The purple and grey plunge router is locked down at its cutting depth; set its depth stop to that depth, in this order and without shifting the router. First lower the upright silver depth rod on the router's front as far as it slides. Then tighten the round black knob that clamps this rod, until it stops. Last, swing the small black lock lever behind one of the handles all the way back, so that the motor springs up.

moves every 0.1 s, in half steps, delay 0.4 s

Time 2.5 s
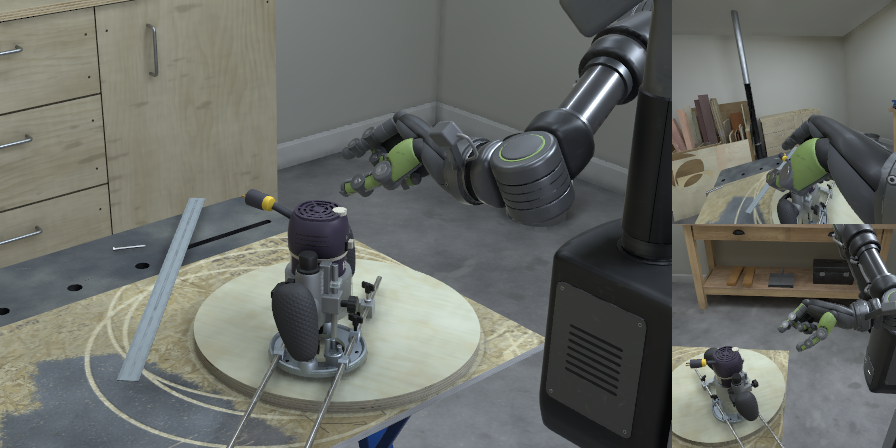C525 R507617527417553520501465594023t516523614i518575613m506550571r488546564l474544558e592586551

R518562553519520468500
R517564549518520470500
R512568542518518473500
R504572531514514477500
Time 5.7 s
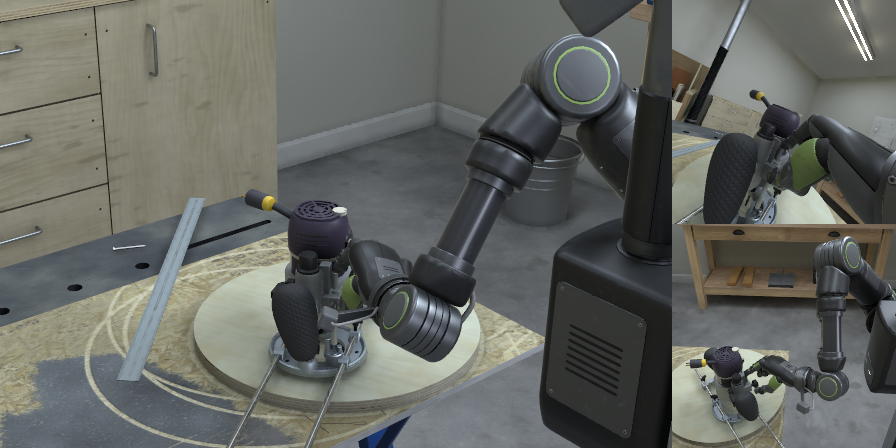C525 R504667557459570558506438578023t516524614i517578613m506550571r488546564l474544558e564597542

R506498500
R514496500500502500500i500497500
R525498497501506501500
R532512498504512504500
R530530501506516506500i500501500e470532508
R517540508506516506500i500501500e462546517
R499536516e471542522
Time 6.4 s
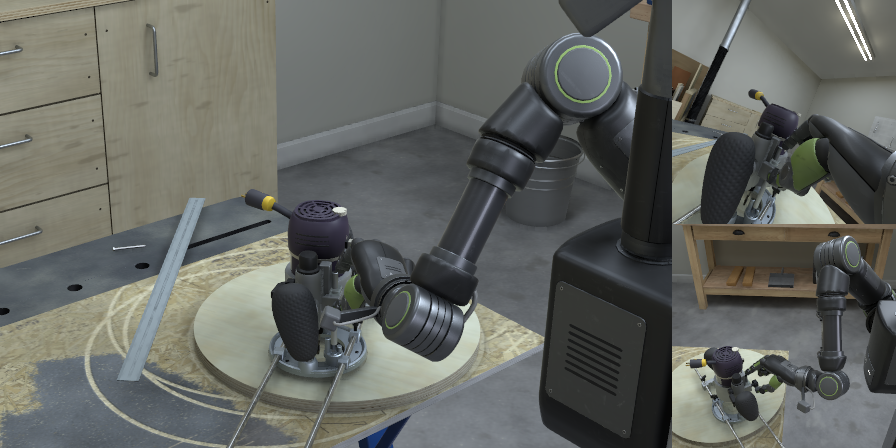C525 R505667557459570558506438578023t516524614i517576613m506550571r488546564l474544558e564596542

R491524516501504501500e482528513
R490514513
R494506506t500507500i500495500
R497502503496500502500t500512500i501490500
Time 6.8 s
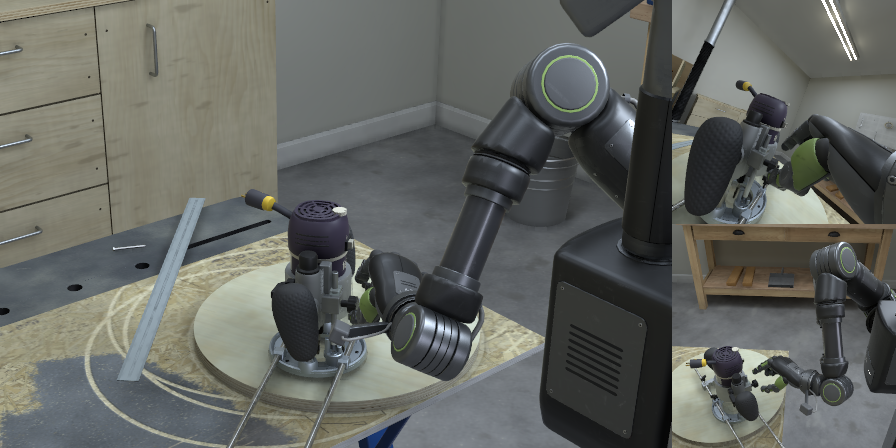C525 R510671557463567564515436576023t516524614i517576613m506550571r488546564l474544558e560601543

R500498500493500502500t500504499i500499500
R500498500492500503500t501509497i501493499m500499499r500500498l500500499
R500498500493500502500t500501500i500497500m500499500r500500499
R500498500493500502500t500498500
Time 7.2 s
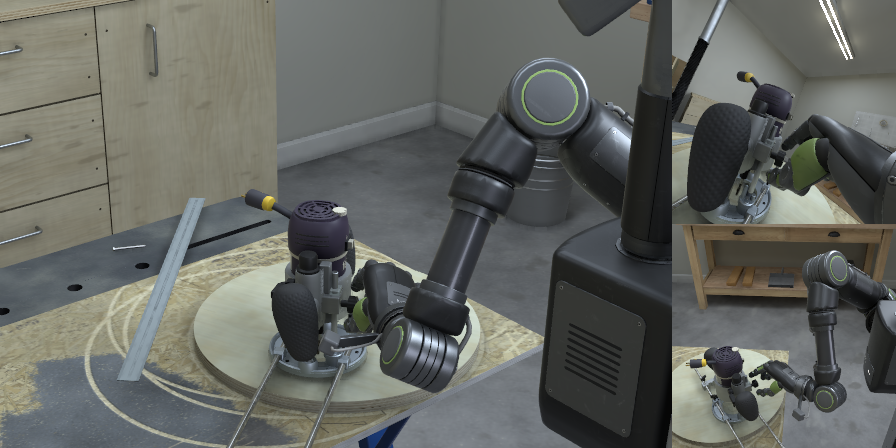C525 R508675560463566565517436575021t516525614i518575613m506550571r488546564l474544558e558605545

R500498500494500500500t500501500i500501500
Rt501510497i501493499m500500498r500500499l500500499
Rt502518494i502485497r500500498l501500498
Rt503519493i503483496m500500497
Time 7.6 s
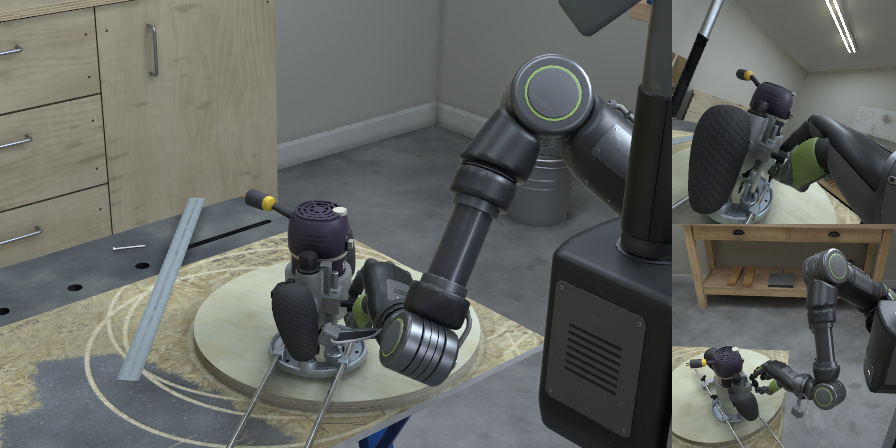C525 R508675560463569562518440578010t516532613i518567613m506550570r488546563l474544558e559604547

Rt503520493i503482495m500500497r500500498l501500498
R501498499499500501500t503521493i503482495r500500498l500500498
R500498500489500503500m500500497r500500498l500500498
R501498501478500506500t503521492r500500498l500500498
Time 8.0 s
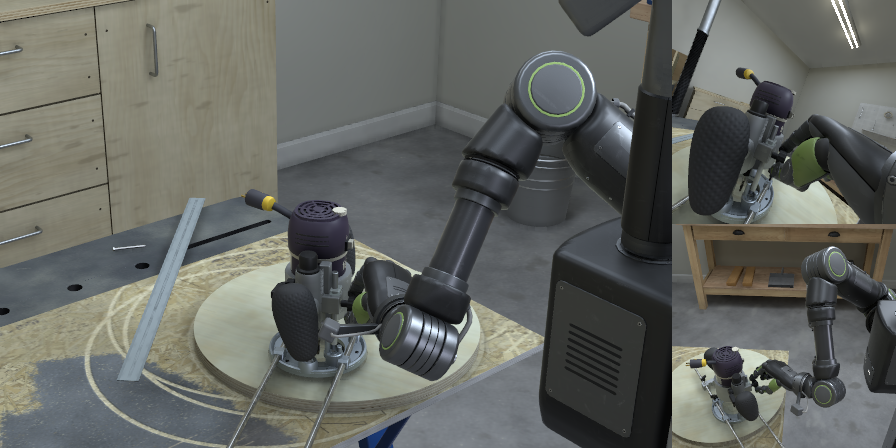C525 R508675560462571560518442579008t516533613i519566613m506550569r488546562l474544557e560604547

R502498504466500507500
R502498504462500508500m500500498r500500498l500500498
R502498504459500508500
R502498504458500510500
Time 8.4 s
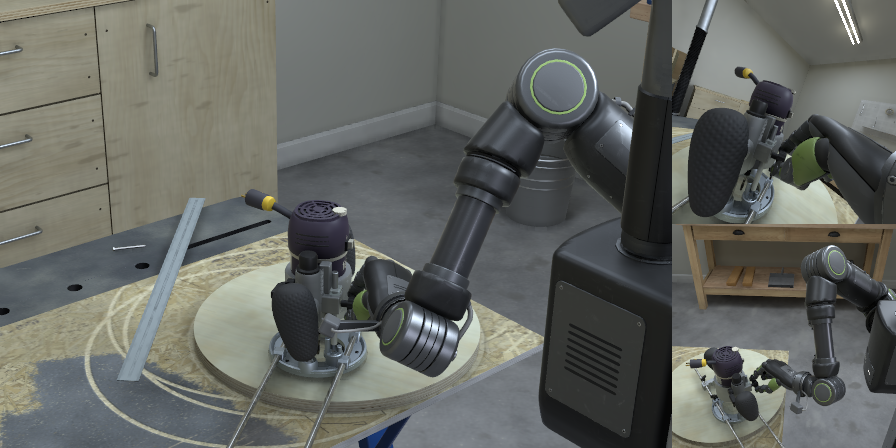C525 R508675560462573557519446582007t516534613i519565613m506550566r488546559l475544554e561603548

R502498504458500510500m500500498r500501498l500501499
R502498504458500510500
R502500504458500510500
R502500504458498510500
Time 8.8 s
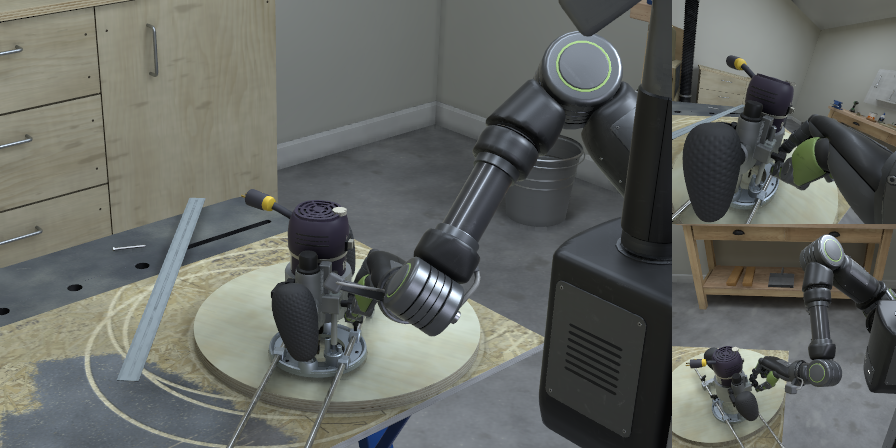C525 R508675560457582538521469593007t516534613i519565613m506550563r488546557l475544552e569601557

R502500504458498510500
R502500504456500508500
R502500504458500510500
R502502504458500510500
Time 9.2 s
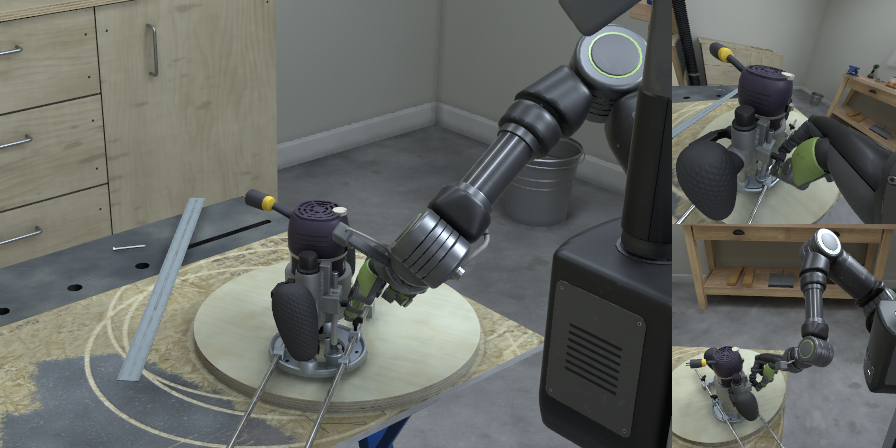C525 R508675560452586514523497597007t516534613i519565613m506550562r488547556l474545551e580602566

R502502504458498510500
R502502504458500510500
R502502504458500510500t505521492i502483495m500501499r500501499l500501500
R502502504458500510500
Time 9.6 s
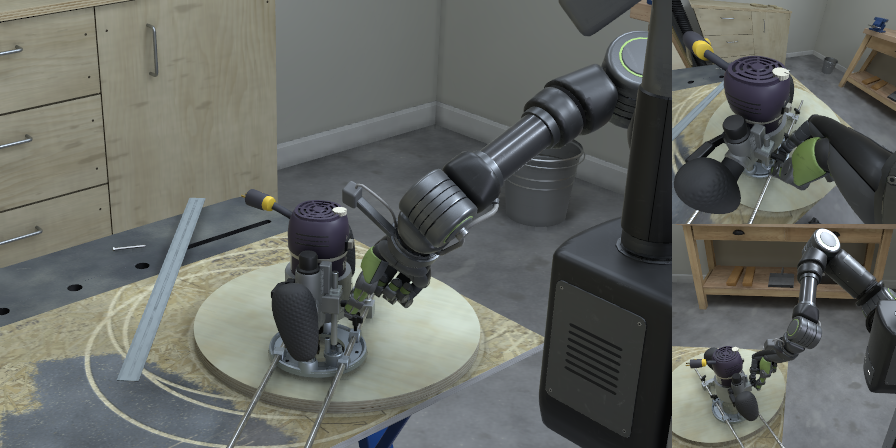C525 R508675561446584489522526594007t516533613i519565613m506550562r488547556l474545551e591606574

R502502504458500510500
R502504504458500510500
R500504503459500508500
R500504503459500508500
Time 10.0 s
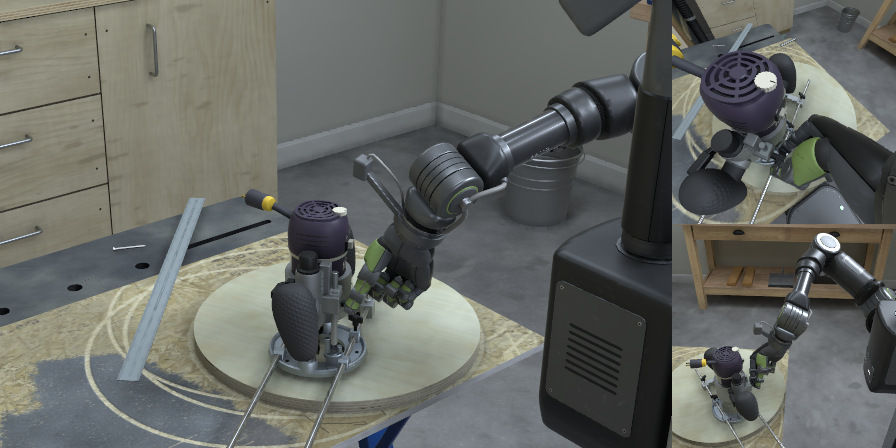C525 R509675561441574467519552583008t516533613i519564613m506550561r488548555l474545551e601613580

R500504503458500510500
R500504503458500510500
R501504501458500510500
R501504501458498510500
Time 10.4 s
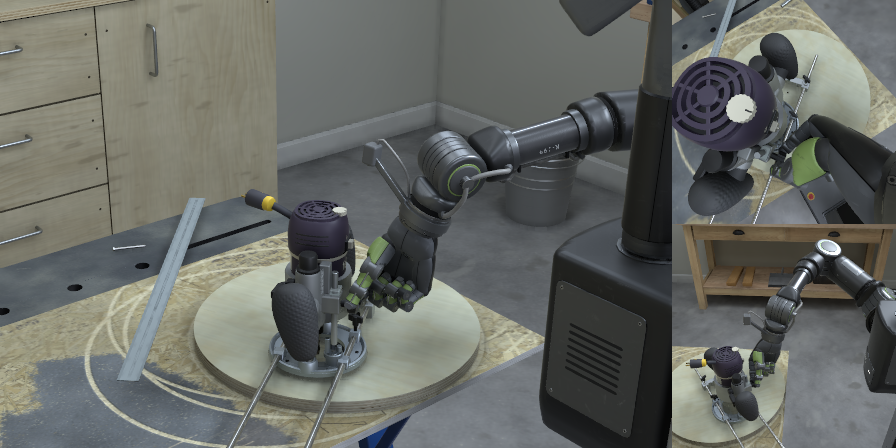C525 R509676561437558448515574565008t516533613i519564613m506551561r488548555l474546551e609620583

R501504501458498510500
R501504501458500510500
R500506500458500510500
R500506500458500510500
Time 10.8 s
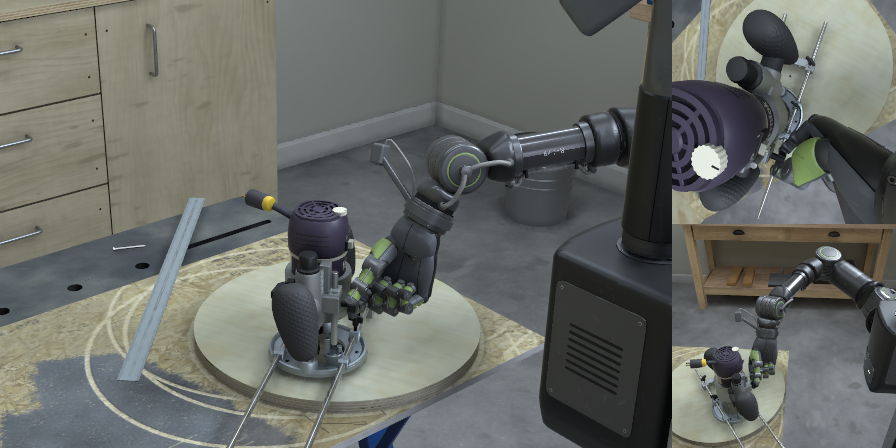C525 R509676561434537435509590542008t516533613i519564613m506551561r488548555l474546551e614627584

R500506500458500510500
R500504500459500508500
R500504500462500508500
R500504500469498506500t505522491i503484495
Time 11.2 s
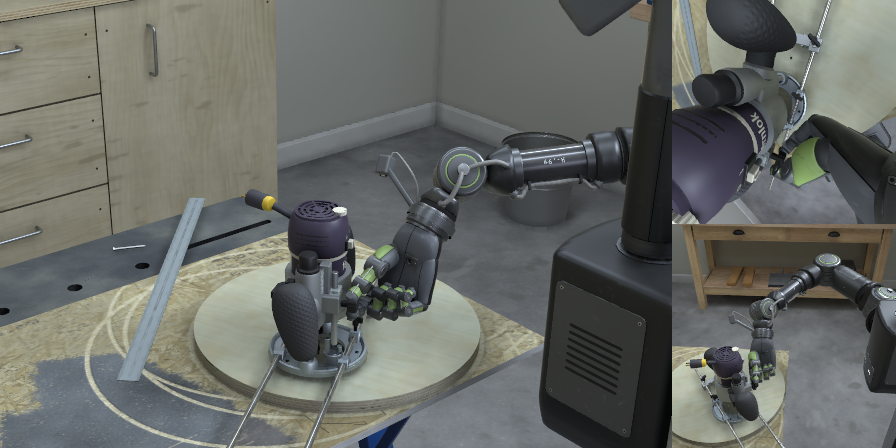C525 R509676561432513428503599515008t516533613i519564613m506551561r488548555l474546551e617634585

R500502500479500505500
hold
R501500501497500500500
hold
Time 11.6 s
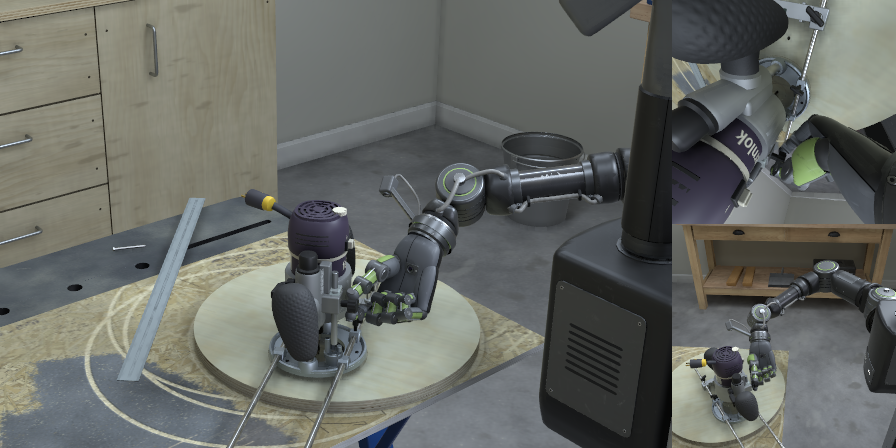C525 R508676561432490427497599489008t515533613i519564612m506551561r488548555l474546551e618641585

hold
Rt503512496i500492498
R501500501t500501500i500501500
R504500501t500499500
R506500500t500499500i500501500
R508500500t500498499i500501500
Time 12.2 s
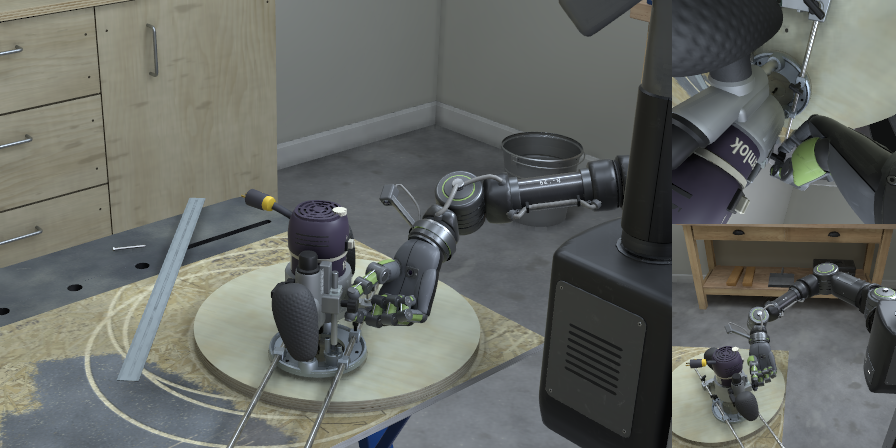C525 R509676561432485428496598483008t516533613i520564612m506551561r488548555l474546551e618643585

R513500501501498501500t500498499i500502500
R526496502506494503500t501492500i499508501m500499504r500498502l500499502
R538488500510490504500t501494500i498508501m500499506r500499502l500498503
R551470493514486508500m500500507r500499506l500499504
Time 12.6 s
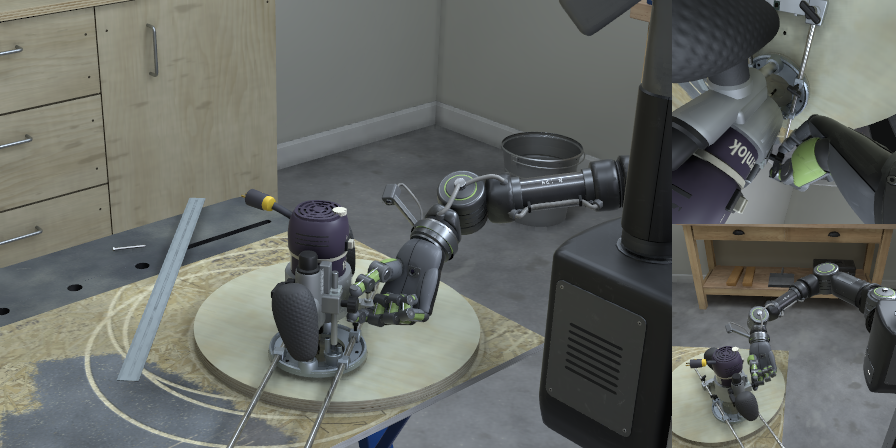C525 R509676562432485428496598483012t515530614i520566613m506551561r488548555l474546551e618643585

R559454484519480509500t500499500i498503500m500501505r500500504
R560438480523476511500m500500504l500500501
R556432479524474512500m500500502r500500503l500499503
R531422479524474512500
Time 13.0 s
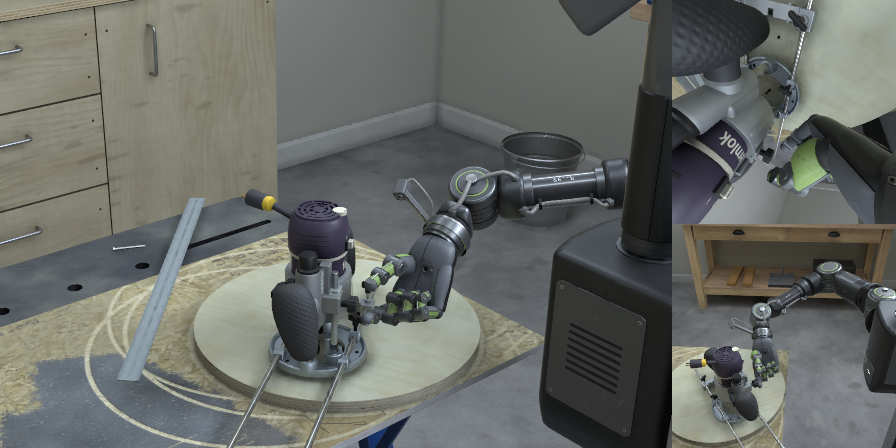C525 R515675562436487425495599487021t516524613i519574613m506550565r488547557l474544553e622643584

R498414482523474514500m500500501r500500503
R467406482522476512500
R450402486520476511500
R444402486520478511500
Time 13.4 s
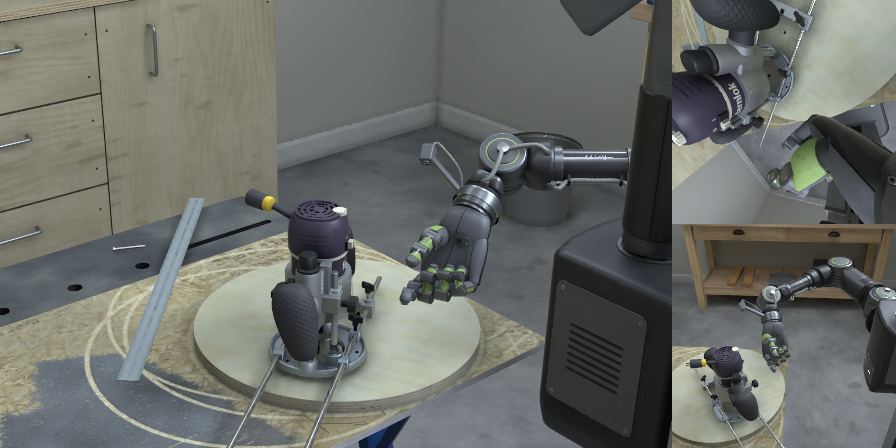C525 R527664559448494415488599500023t516524613i517576613m506550570r488547562l474544556e630640581

R446408487520480511500
R459428488514484508500
R473450491509490505500
R487476493
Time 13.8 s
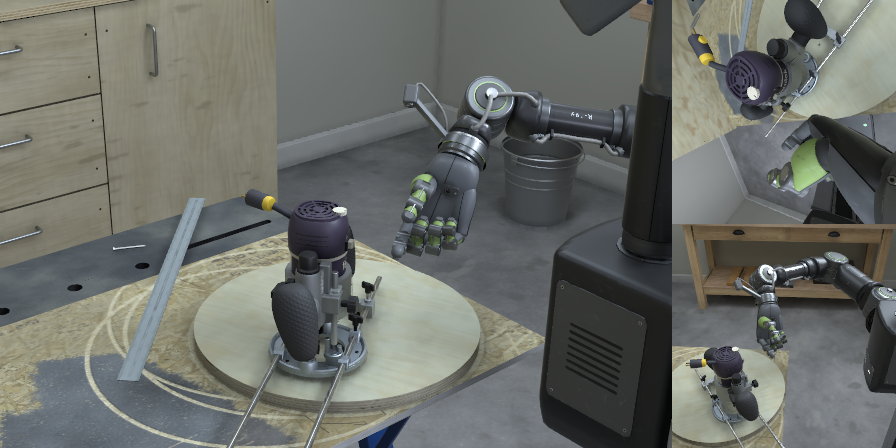C525 R521647556463504407480597512023t516524613i517576613m506550571r488547564l474543558e624634583

hold
R499500499501500501500
hold
hold
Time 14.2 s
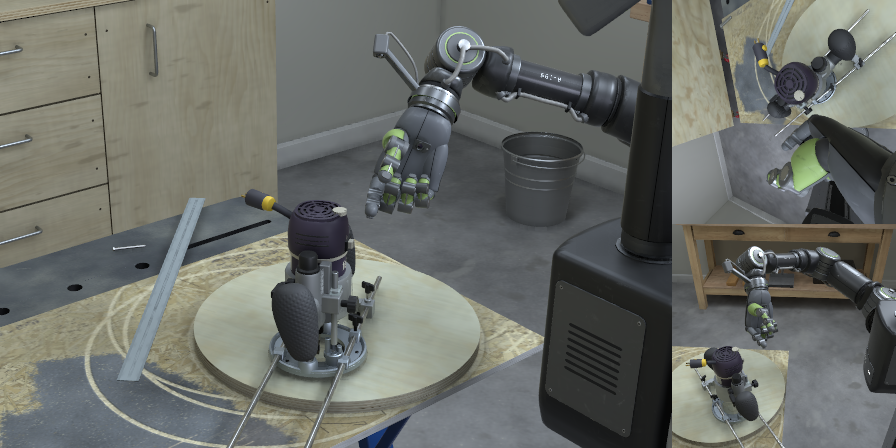C525 R514634554472511405474595518023t516524613i517576613m506550571r488547564l474543558e611627584

Rt504502500i500502500m500500501
Rt526514498i500519498m499501512r500499505l500500501
Rt543531487i502538489m498526536r498506525l499501511
Rt542546472i506548478m498569533r496539541l493520532
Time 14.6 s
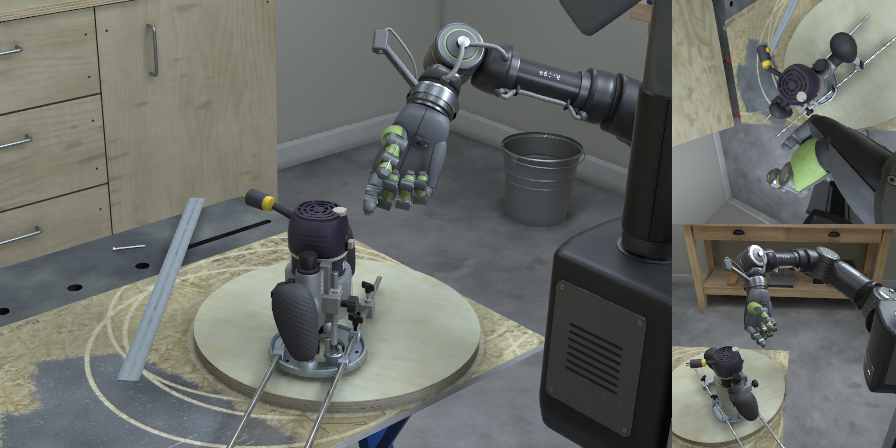C525 R514634554472511405473594519023t516524613i517576613m506550571r488547564l474543558e610626584

Rt519553462i510538477m499583510r493580522l484554528
Rt497543467i507520484m500562488r494575501l485564509
R500498497t487526481i506508492r499547485l489550488
Rt491510493i503502498m501507494r501514490l497522487
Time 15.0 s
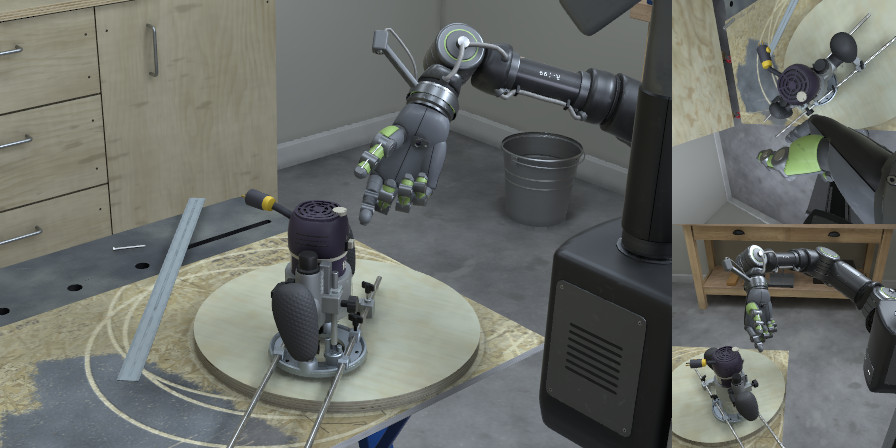C525 R514634554472511405473594519022t551542608i518601609m505560598r488547580l474543565e610626584

Ri501489506m500494504r501500499l499507494
Rt502498501i499469509m500475510r502484508l501495503
Rt504496502i498460504m500459506r503466508l504478509
Rt505495503i498469497m501460498r503460501l506466505
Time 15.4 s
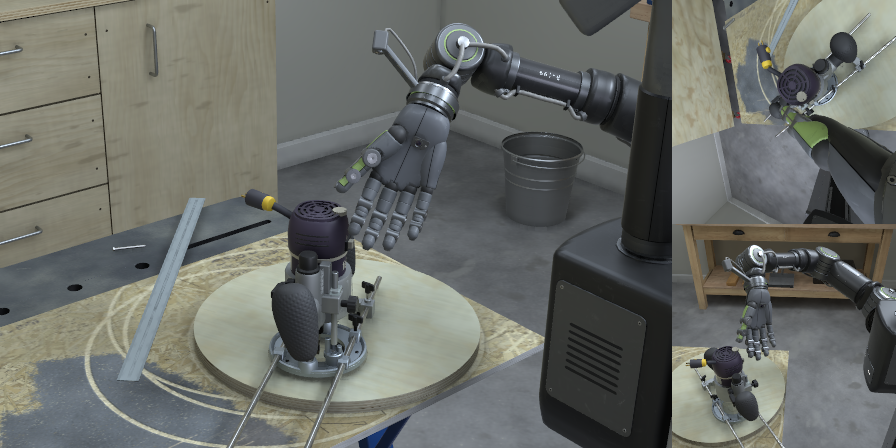C525 R514634554471511405473594519024t558591571i527628592m505635597r481627593l458608582e610626584

Rm500476495r502469494l506468498
Rm500491497l503481495
Ri500497497m500496498l501492497
Rm500498498
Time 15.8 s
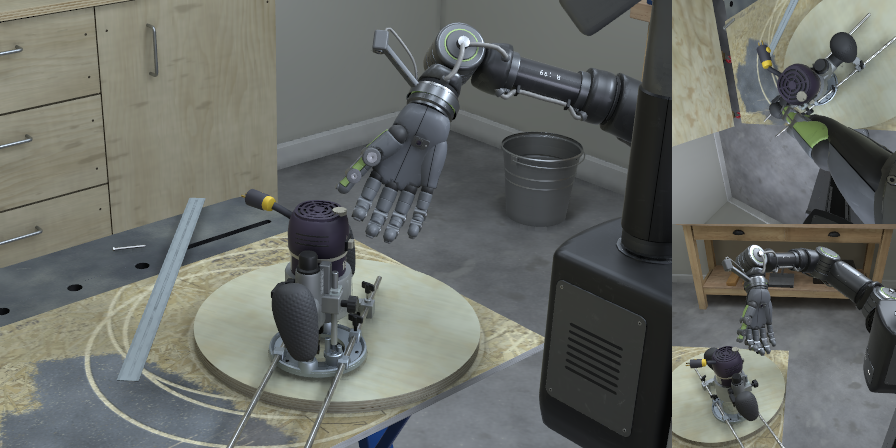C525 R514634554471511405473594519000t559590572i526592600m505602606r484603602l461596587e610626584

R490498496501498501500
R473496494504494501500
R445494489511488505500
R413490487517482508500
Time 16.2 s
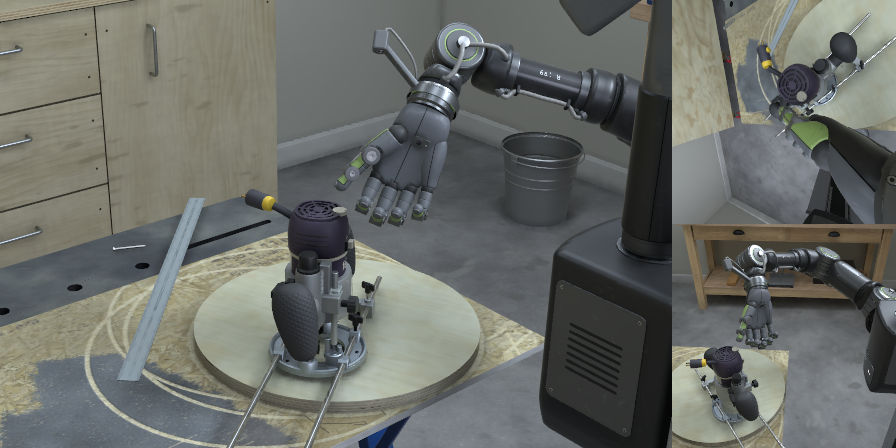C525 R514634554471511405473594519000t562587574i525582595m505586600r485580595l465571583e610626584

R389488483523478511500
R381488480526476513500
R383504478527474515500
R393526476526474516500
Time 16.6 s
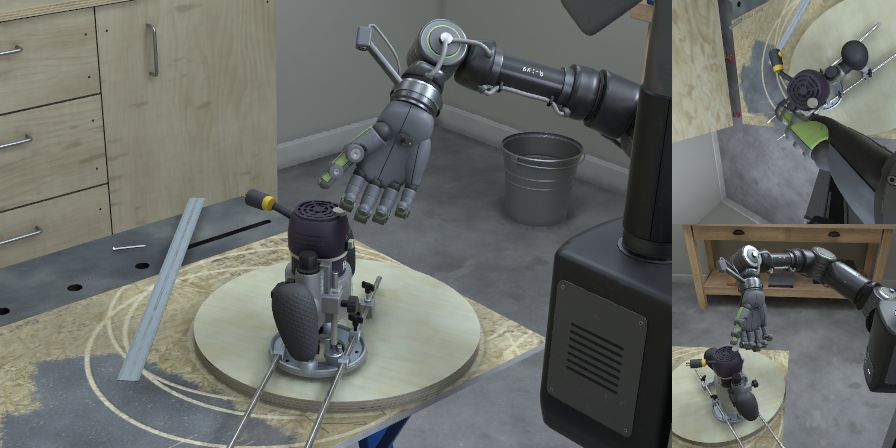C525 R508633554476515404470593522000t562587574i525581594m505585599r485580595l465570583e605625584

R403550474524476515500
R409566474524476515500
R420574474526476513500
R437574476526476513500
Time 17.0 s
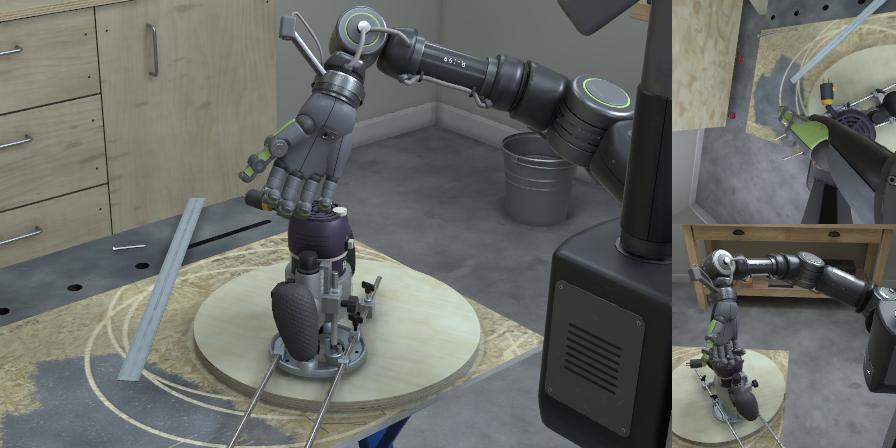C525 R486633550491529405458586530000t562587574i525581594m505585599r485580595l465570583e580621578

R466568481524478512500
R497558489522480512500
R520550494519482512500
R532546495517484511500
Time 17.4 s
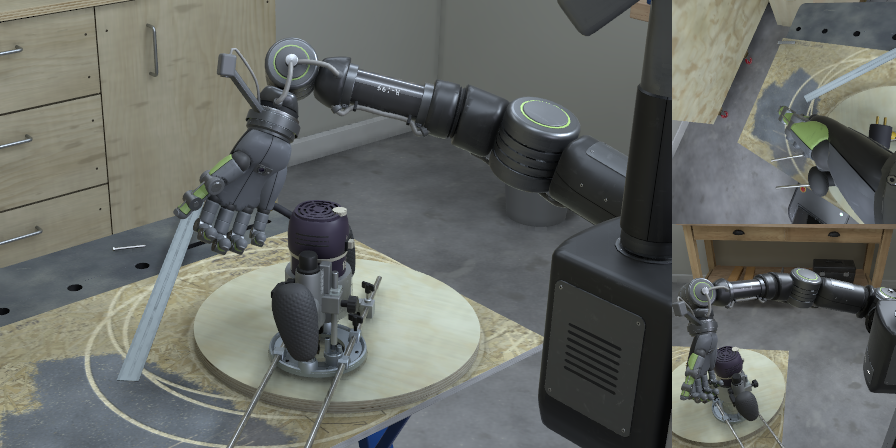C525 R470646546504544410445576535000t562587574i525581594m505585599r485580595l465570583e561624565

R534544493516484509500
R534544491517484508500
R530540492513486507500
R522528494510490504500
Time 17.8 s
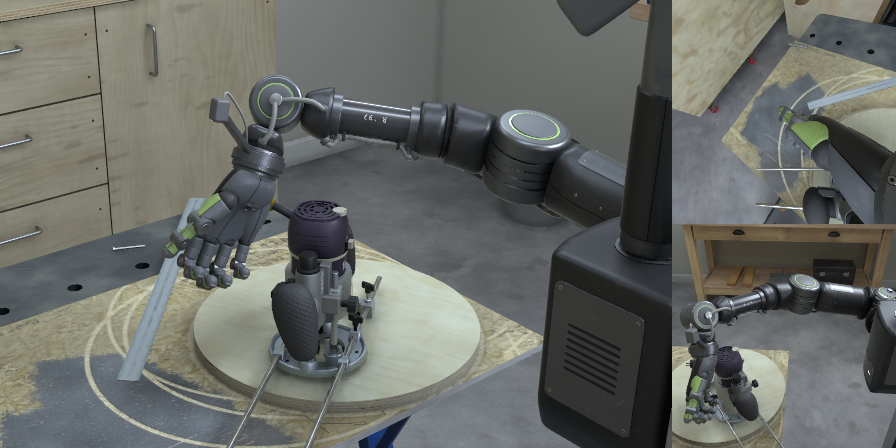C525 R469658544512556418434566536000t562587574i525581594m505585599r485580595l465570583e558627564

R513516498506494503500
hold
hold
hold
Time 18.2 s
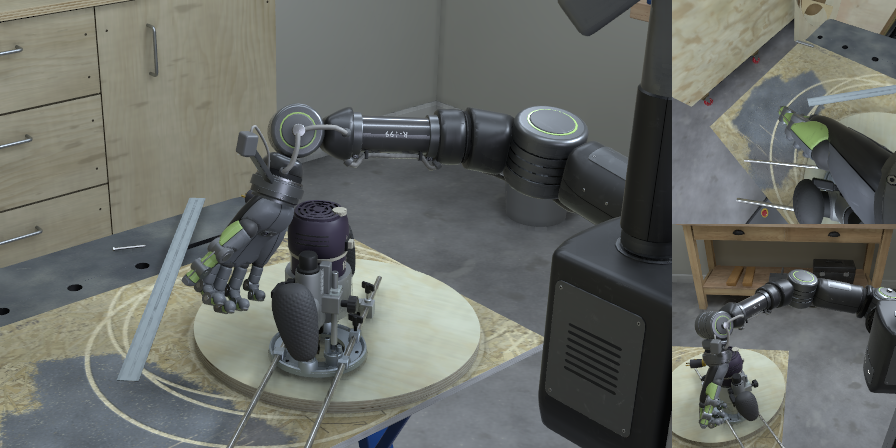C525 R475666543516565425428559535000t562587574i525581594m505585599r485580595l465570583e565628571

hold
hold
R501498496
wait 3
R507496496501498501500
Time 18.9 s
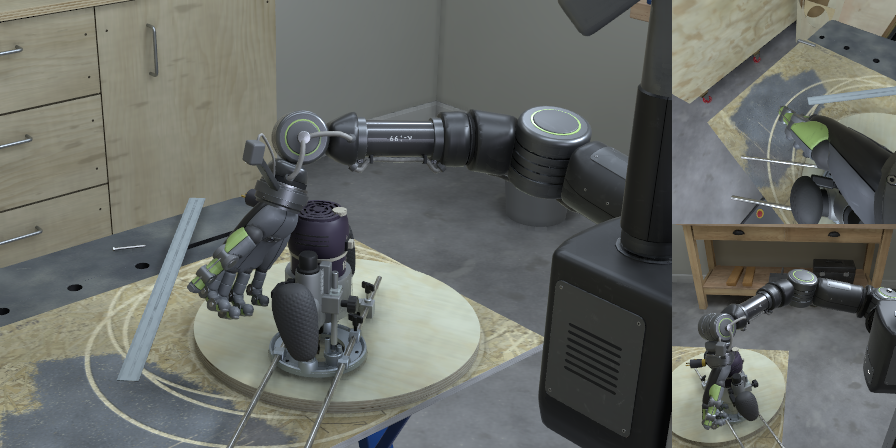C525 R476668543517566427426558535000t562587574i525581594m505585599r485580595l465570583e567629572

R514496491
R520496488501498501500
R520494488503498500500
R513490493
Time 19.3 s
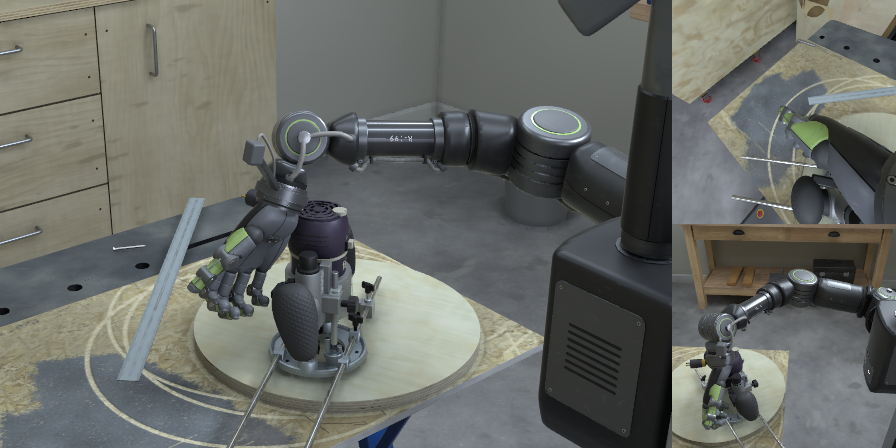C525 R476668543517566427426558535000t562587574i525581594m505585599r485580595l465570583e567629572

R504484496
R500484497
R498482496l500499499
R500478497
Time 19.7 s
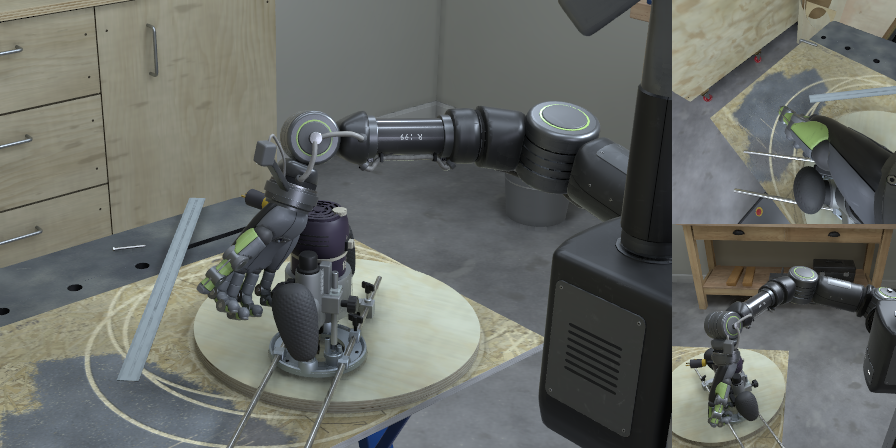C525 R480667541518567428426557535000t562587574i525581594m505585599r485580595l465570583e569628574

R500472497l501497498
R501466499
R501468499l502497498
R501474501l501499500
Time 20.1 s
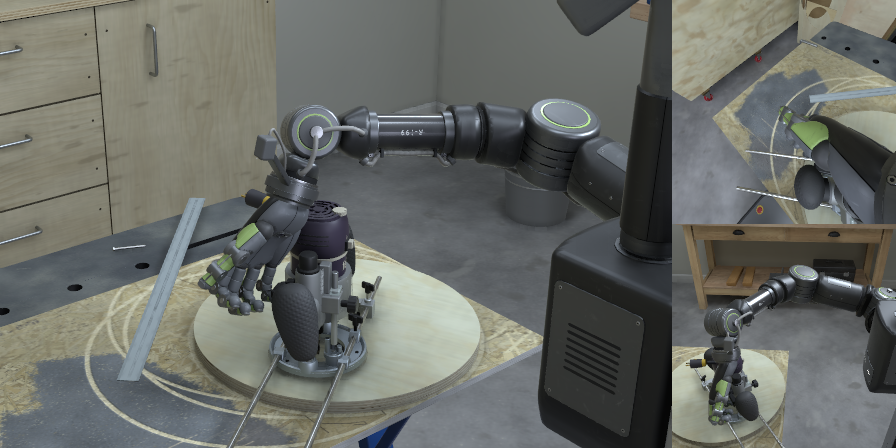C525 R480665541518567428426558535000t562587574i525581594m505585599r485580595l464572583e570627574

R501478501l500500501
R501478501
R501478501
hold
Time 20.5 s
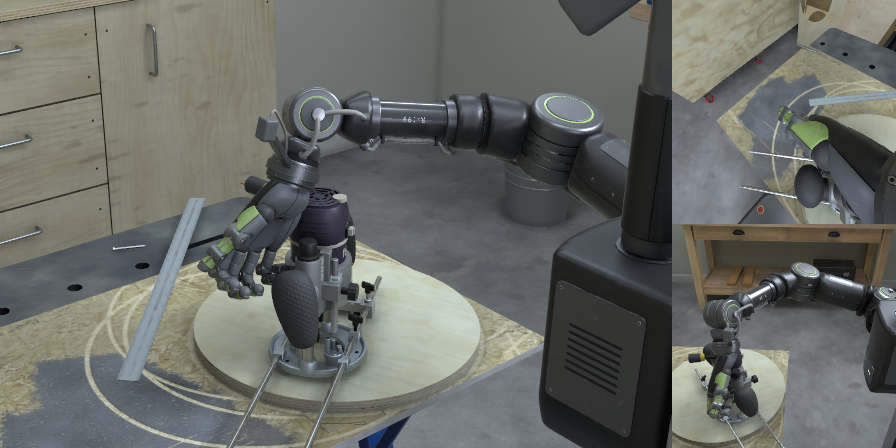C525 R480659541518567428426557535000t562587574i525581594m505585599r485580595l465569581e570625573

hold
hold
hold
R499500499
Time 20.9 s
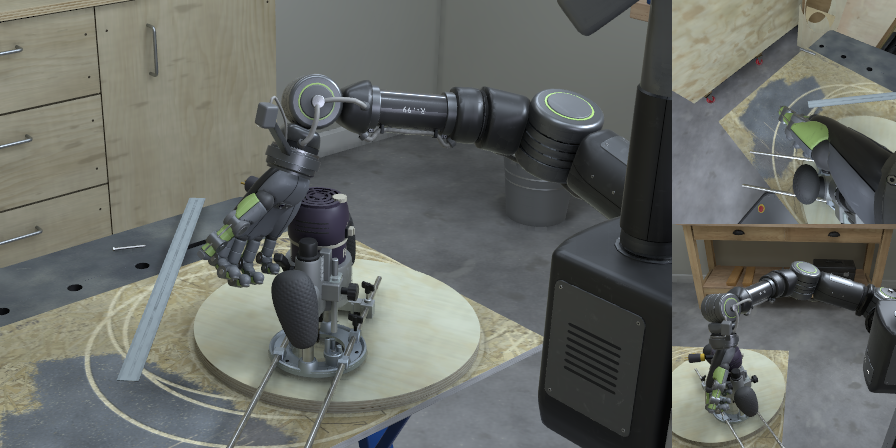C525 R480656542518567428426557535000t562587574i525581594m505585599r485580595l465570583e570624573

R494502500l500500499
R486506506
R476504511
R472486506
R476462496
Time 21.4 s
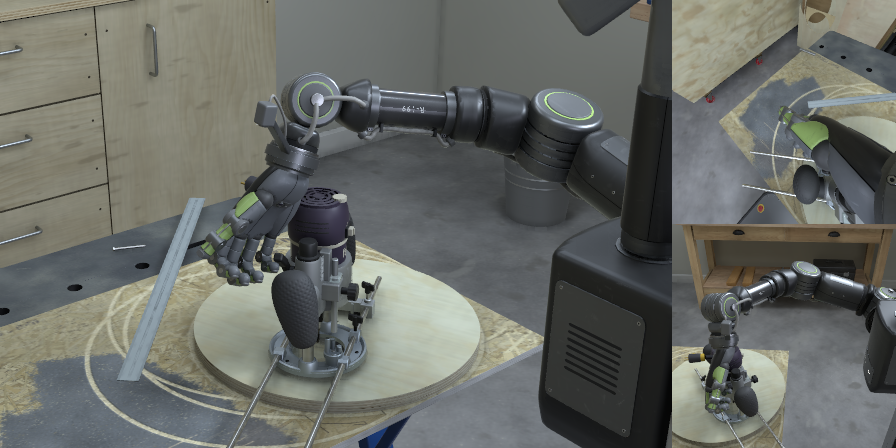C525 R480656542518567428426557535000t562587574i525581594m505585599r485580595l465569583e569623572

R485434483
R496416472
R502404463
R503408465
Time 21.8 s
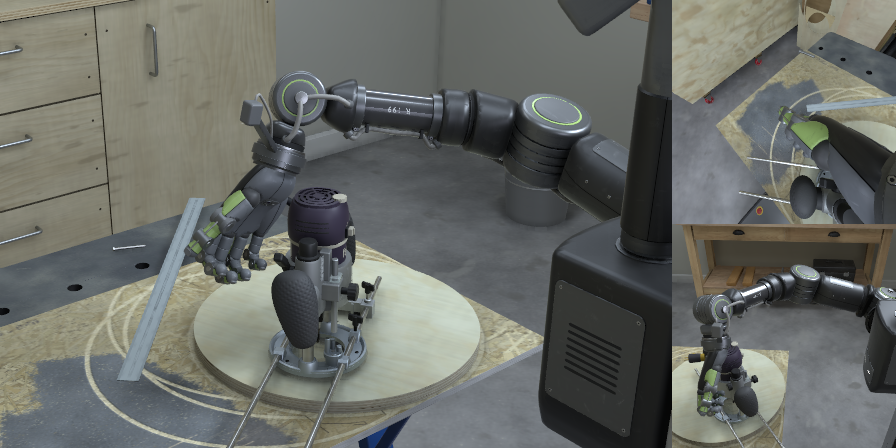C525 R475655543518567428426557535000t562587574i525581594m505585599r485580595l465570582e565624570

R502430472
R502452480
R503476489
hold
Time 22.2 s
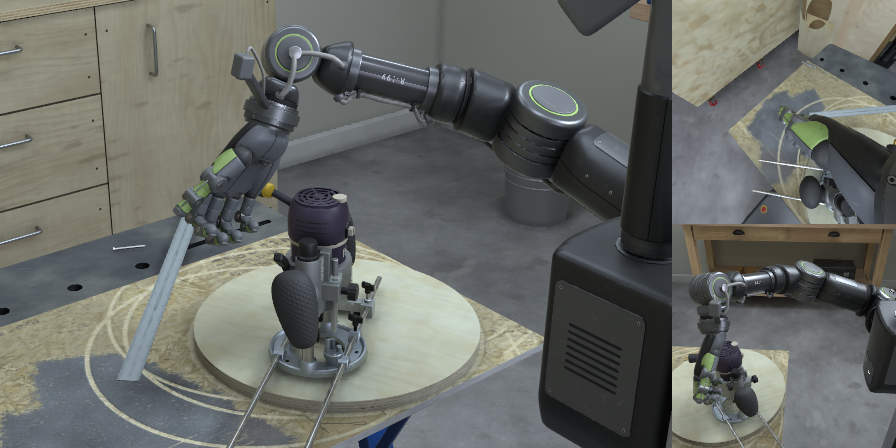C525 R474639538518568428426557535000t562587574i525581594m505585599r485580595l465570582e561618563

hold
hold
hold
hold
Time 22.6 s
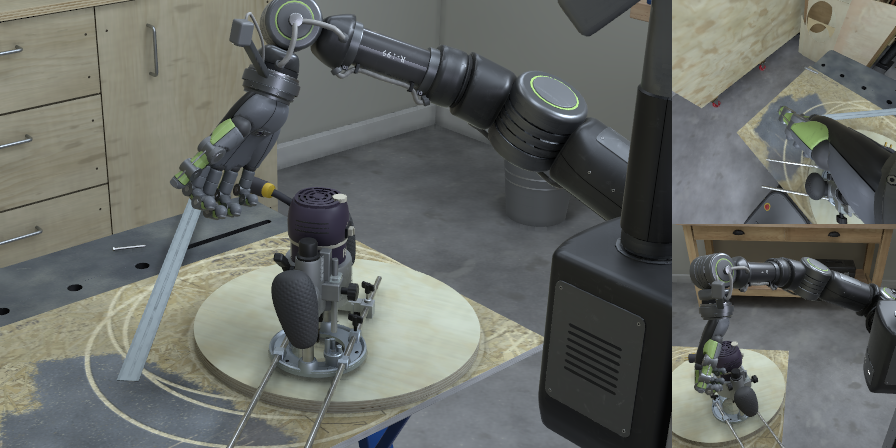C525 R474631535518568429426557535000t562587574i525581594m505585599r485580595l465570582e560614558

hold
hold
hold
hold
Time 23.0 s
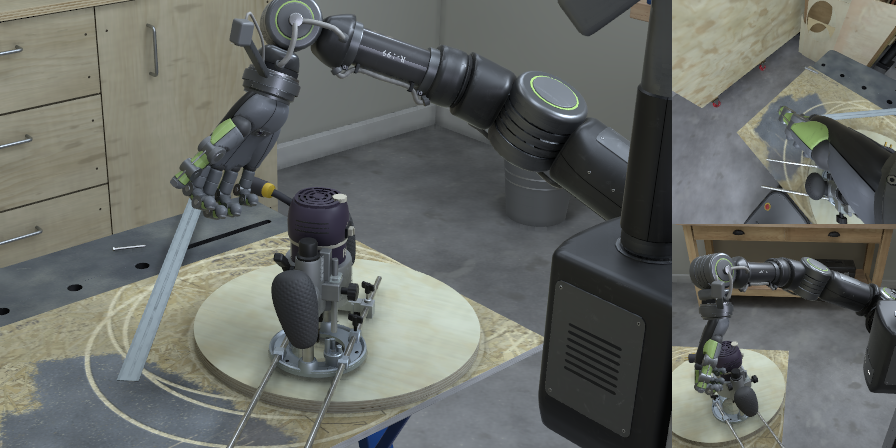C525 R474631535518567428426557535000t562587574i525581594m505585599r485580595l465570582e560614558

hold
hold
hold
hold
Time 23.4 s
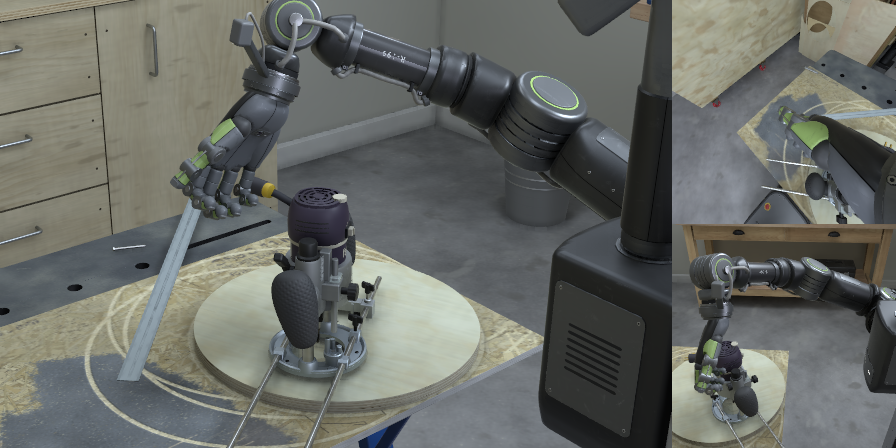C525 R474631535518567428426557535000t562587574i525581594m505585599r485580595l465570582e560614558

hold
hold
hold
hold
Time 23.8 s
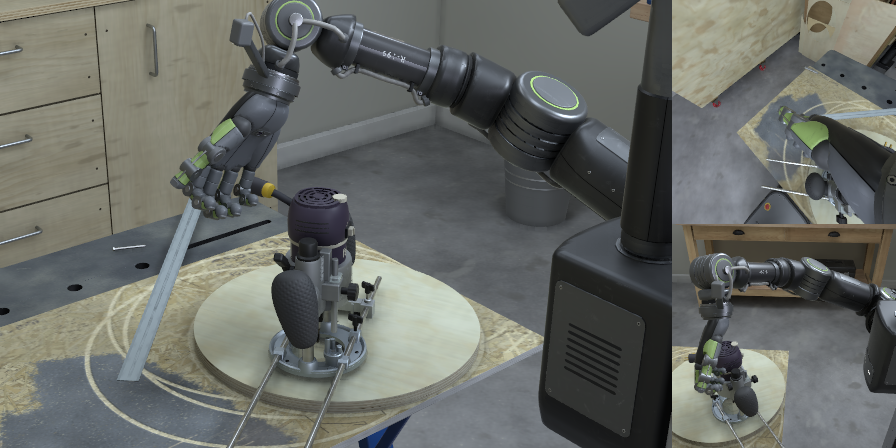C525 R474631535518567428426557535000t562587574i525581594m505585599r485580595l465570582e560614558

hold
hold
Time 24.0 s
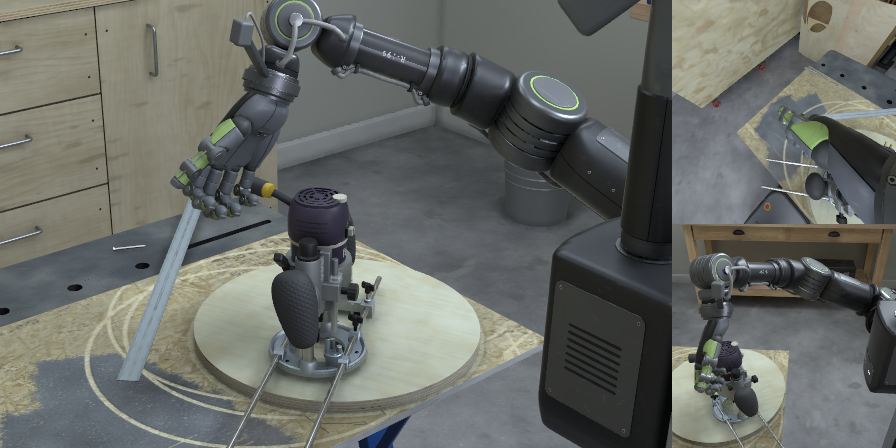C525 R474631535518567428426557535000t562587574i525581594m505585599r485580595l465570582e560614558

R501498499
done
